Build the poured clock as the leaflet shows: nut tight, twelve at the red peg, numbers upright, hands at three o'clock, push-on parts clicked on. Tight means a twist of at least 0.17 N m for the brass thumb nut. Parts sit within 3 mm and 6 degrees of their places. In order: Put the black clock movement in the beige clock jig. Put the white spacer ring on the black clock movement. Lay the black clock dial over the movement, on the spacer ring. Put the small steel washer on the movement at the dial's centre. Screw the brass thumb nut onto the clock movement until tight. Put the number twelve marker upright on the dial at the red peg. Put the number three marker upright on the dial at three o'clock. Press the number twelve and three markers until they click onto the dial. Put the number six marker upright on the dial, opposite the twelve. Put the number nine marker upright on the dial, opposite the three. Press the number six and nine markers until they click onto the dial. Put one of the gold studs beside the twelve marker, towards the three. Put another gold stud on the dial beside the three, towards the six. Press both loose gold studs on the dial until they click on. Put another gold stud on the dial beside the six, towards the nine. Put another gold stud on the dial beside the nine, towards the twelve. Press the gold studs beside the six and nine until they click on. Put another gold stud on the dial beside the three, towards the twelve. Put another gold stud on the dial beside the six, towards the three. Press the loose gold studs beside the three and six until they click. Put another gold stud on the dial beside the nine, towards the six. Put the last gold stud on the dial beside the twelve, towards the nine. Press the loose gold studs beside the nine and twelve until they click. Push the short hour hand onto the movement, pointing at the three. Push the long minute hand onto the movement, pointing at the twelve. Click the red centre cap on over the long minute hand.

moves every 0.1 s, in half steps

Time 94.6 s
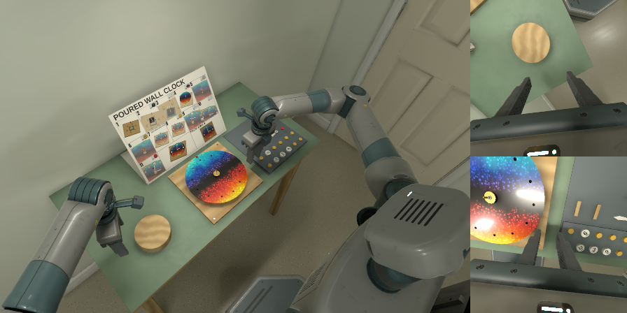C555 R533731409500600500570500572034e615671433 L432711318500600500536500407080e429640233

R625520549500404500500
R617520546501410498500
R605520539501420498500e607488482
R579522529499438497500
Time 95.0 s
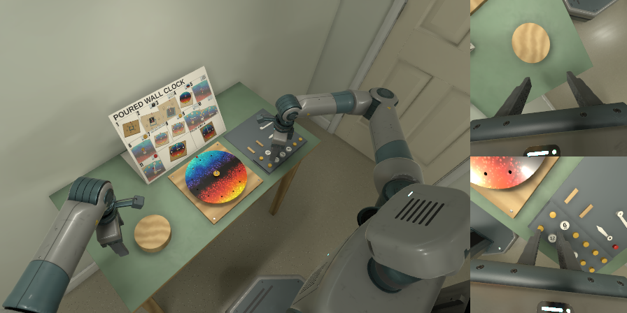C555 R556735418500600500517500599034e638671430 L433711319500600500536500407080e429640233

R549528518498462499500
R522528508500480500500
hold
hold
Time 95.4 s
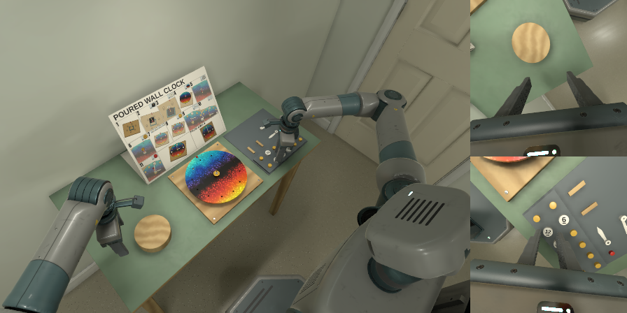C555 R561740420500600500503500600034e645671429 L432711319500600500536500407080e429640233

hold
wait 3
R499498497
hold
hold
